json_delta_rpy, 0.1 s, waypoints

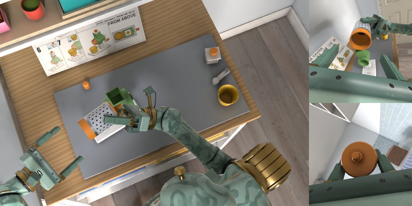R 425 -5 1222, 51 74 44, 67 -1 -75, 65. L 417 128 1220, 15 -97 -21, -82 0 -57, 101. Base. Camera 109 57 2292, 23 -18 -96, -61 -79 0

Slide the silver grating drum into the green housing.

{"right": {"position": {"x": -0.2, "y": 0.1, "z": 0.3}, "grip": 0.50}, "left": {"position": {"x": 1.9, "y": -43.3, "z": 1.9}, "rotation": {"roll": -0.2, "pitch": 0.4, "yaw": -0.1}}, "base": {"forward": -0.2, "left": 0.5, "turn_left": 0.0}}
